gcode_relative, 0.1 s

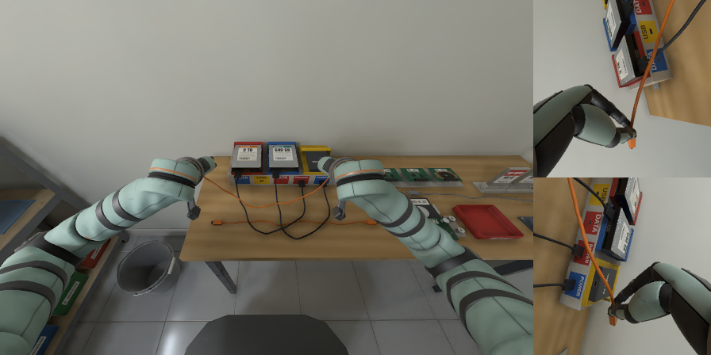R 504 -195 984, 45 -57 -68, 78 62 0, 0, tips 13 33 105, 14 47 106, 5 37 56. L 504 194 985, 45 57 -68, -78 63 0, 0, tips 13 -33 105, 13 -47 106, 6 -37 57. Base. Head 0 40. Camera 154 0 1348, 67 0 -74, 0 -100 0

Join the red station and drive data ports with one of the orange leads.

T1 G91 G1 X-1.6 Y7.1 Z-3.9 A-0.1 B0.0 C3.4 S0.0
T2 G91 G1 X-0.5 Y-11.7 Z-2.4 A0.0 B0.0 C-3.7 S0.0
